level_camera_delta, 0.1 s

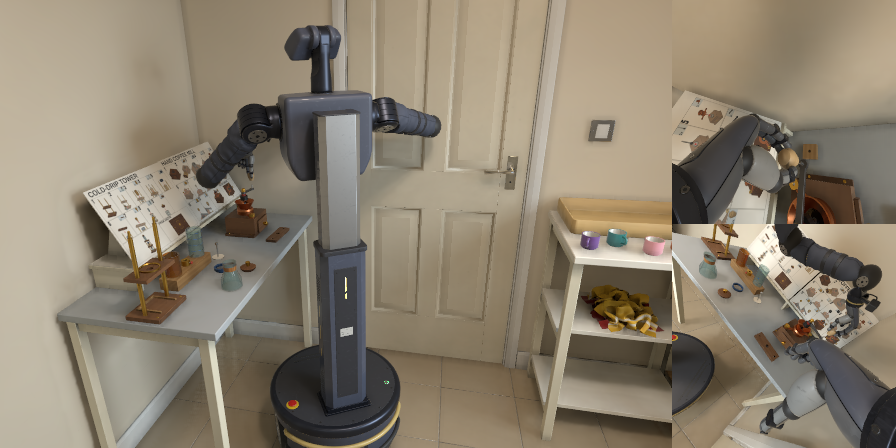R -35 493 1903, 0 100 0, -99 0 -12, 96, tips 15 -12 123, 21 106 124, 4 106 125, -13 107 122, -28 104 102. L -404 542 2050, 3 100 -2, 29 -2 -96, 24, tips 15 -25 124, 23 -64 125, 6 -64 126, -10 -43 56, -22 -42 51. Base. Camera 1541, -1 36 93, 100 3 0

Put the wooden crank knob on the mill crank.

R500500500i500500500 L501509502494500500485t501484495i500509498m500507498r500500500l500500500 B500500500
